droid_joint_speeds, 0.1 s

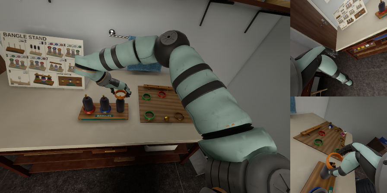R joints 120 44 -116 79 -121 127 -41, 571 -246 148, 22 -21 -95, -64 -77 2, 52, tips 12 7 104, 18 72 106, 4 72 105. L joints -24 84 79 131 134 -112 69, 337 401 306, 0 0 -100, -100 0 0, 81, tips 13 10 103, 18 -89 104, 3 -90 105. Torso joints 161. Base. Head -37 31. Camera 189 -52 521, 55 -51 -66, -58 -80 14

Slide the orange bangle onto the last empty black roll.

[-0.32, -0.09, 0.07, -0.05, -0.04, -0.22, 0.27, 0.54, 0.000, -0.020, 0.010, 0.000, 0.010, 0.000, 0.000, 0.010, 0.000, 0.00, 0.00, 0.00, 0.00, 0.00, 0.00, 0.00, 0.00, 0.000, 0.000, 0.000, 0.000, 0.000, 0.000, 0.000, 0.000, 0.000, 0.000, 0.000, 0.000, 0.00, 0.00, 0.00]
